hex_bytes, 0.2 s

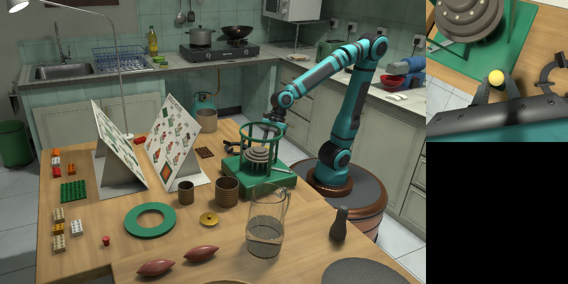R 251 728 1331, -29 85 -44, -84 -1 54, 31. Base. Camera 811, 0 47 88, 100 -1 0

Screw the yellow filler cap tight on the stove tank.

80E80C7FF6E38089A6BEA800800800
